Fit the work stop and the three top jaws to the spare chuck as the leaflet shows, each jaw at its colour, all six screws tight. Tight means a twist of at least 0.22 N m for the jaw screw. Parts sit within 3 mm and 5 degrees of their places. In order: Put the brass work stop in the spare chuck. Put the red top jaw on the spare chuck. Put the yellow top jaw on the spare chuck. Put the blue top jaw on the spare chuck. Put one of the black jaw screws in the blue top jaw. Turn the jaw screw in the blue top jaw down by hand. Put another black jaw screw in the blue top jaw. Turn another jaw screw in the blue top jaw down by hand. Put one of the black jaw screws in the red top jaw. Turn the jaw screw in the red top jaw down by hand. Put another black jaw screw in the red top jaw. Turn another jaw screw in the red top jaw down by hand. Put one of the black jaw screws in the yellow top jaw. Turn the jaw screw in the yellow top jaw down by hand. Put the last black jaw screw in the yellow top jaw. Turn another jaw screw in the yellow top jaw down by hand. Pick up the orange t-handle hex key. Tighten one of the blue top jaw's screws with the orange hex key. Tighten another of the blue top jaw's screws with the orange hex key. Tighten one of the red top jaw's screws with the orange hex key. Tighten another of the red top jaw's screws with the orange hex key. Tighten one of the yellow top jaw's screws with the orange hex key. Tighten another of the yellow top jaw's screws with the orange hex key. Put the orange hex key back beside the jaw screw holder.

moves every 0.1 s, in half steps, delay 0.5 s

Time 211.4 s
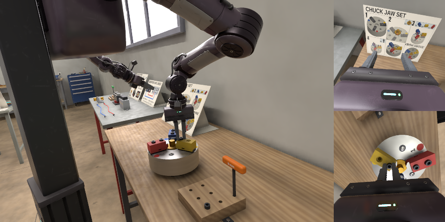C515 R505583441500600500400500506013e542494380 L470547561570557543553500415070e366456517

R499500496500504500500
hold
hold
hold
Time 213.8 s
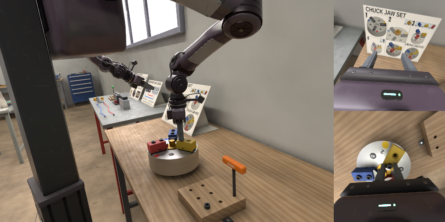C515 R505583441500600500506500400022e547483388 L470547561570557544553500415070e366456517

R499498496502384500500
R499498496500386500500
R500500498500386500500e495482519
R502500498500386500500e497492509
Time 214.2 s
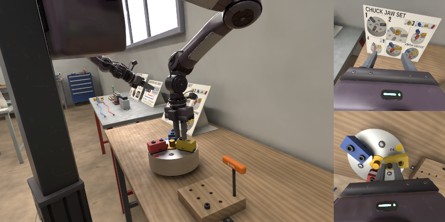C515 R505583441500600500581500441022e548476394 L470547561570557544553500415070e366456517

R500498498500386500500e499496504
R500498498500392500486e502502498
R500498498500432500500
hold
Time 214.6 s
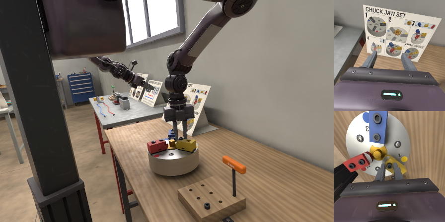C515 R505583441500600500597500524022e548468400 L470547561570557544553500415070e366456517

hold
R502500498
hold
hold
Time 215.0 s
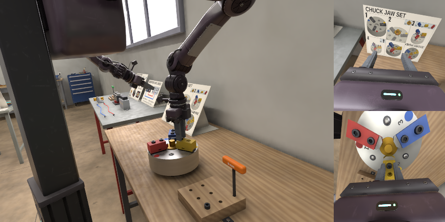C515 R505583441500600500550500586022e547467401 L470547561570557543553500415070e366456517

hold
R500500498502548500500
R500500498500596500500
R500500498500614500500
R500500498502616500500
R500500498502614500500
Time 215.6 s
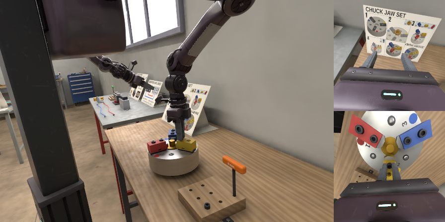C515 R505583441500600500547500588013e547467401 L470547561570557544553500415070e366456517

R500500498500614500500
R500500498500614500500
R500500498500616500500
R500500498500616500500
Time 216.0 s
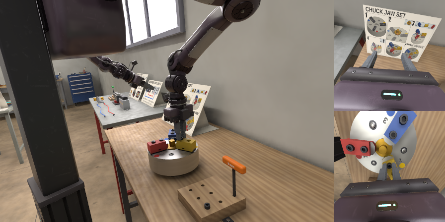C515 R505583441500600500582500558013e548472397 L470547561570557543553500415070e366456517

R500500498500614500500
R500500498500614500500
R500500498500616500500e493522483
R500500498500616500500
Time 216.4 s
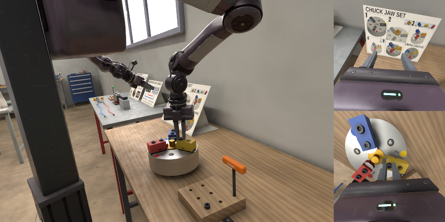C515 R505583441500600500594500465013e547480391 L470547561570557543553500415070e366456517

R500500498500614500500
R500500498500614500500
R500500498500614500500
R500500498500614500500e490518489
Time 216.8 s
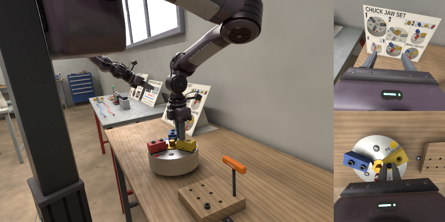C515 R505583441500600500533500406013e546487385 L470547561570557544553500415070e366456517

R500500498500616500500e498504500
R500500498500616500500e500502500
R500500498500614500500e500500502
R500500498500614500500e498502500
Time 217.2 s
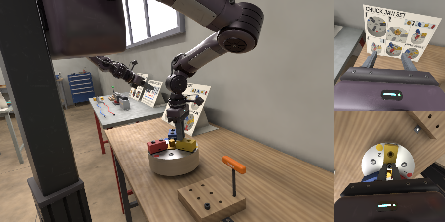C515 R505583441500600500449500414013e543492381 L470547561570557543553500415070e366456517

R500500498500614500500e500500502
R500500498500616500500
R500500498500608500514e491514493
R500500498500566500509
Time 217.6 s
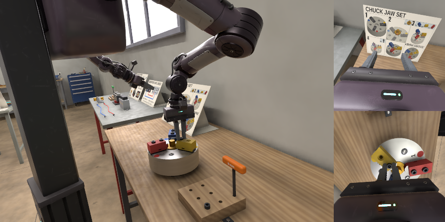C515 R505583441500600500401500484013e542494380 L470547561570557543553500415070e366456517

R500500498500524500500
hold
hold
hold
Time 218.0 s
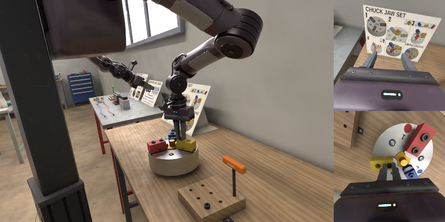C515 R505583441500600500424500565013e541495379 L470547561570557544553500415070e366456517

hold
hold
R501484492500494500500
R504472485500484500504
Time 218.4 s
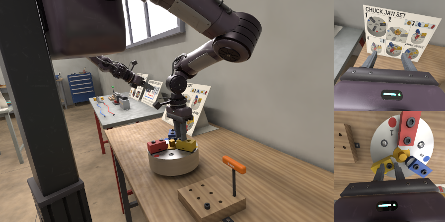C515 R505583441500600500448500585023e540497379 L470547561570557544553500415070e366456517

R507472468502460500500e528464487
R507480446502438500500e532456472
R512490425500418500500e528460449
R516498410500404500500e521462430
R517500404500400500500e515464418
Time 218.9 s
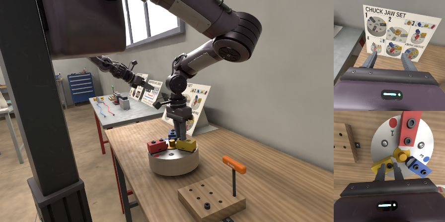C515 R505582441500600500446500584022e541496379 L470547561570557544553500415070e366456517

R515500406500400500500e506466414
R515500408500400500500
R517500408500400500500
R515500408500402500500
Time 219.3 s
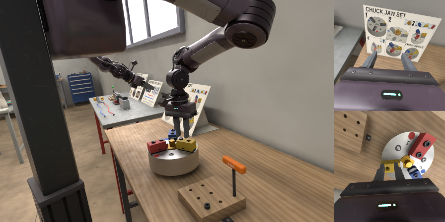C515 R506578431500600500415500553026e547488371 L470547561570557544553500415070e366456517

R514502411500404500500
R514506413500406500500
R514510415500406500500
R513518419500408500500
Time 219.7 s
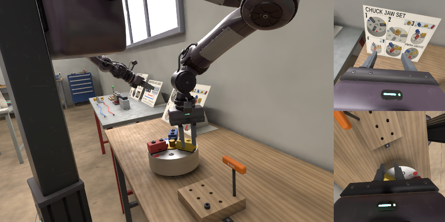C515 R510578410500600500402500480026e548480352 L470547561570557544553500415070e366456517

R512532427500410500500
R512542435502412500500
R508550452502416500500
R505556471500428500500
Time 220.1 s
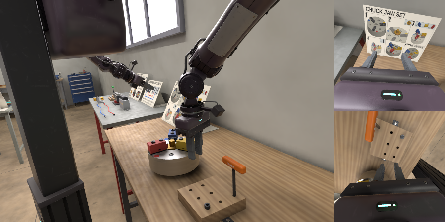C515 R513578393500600500433500426026e544470333 L470547561570557543553500415070e367456517

R500550488500452500500e514524524
R499540494502474500500e514520526
R500520498e507512515
hold
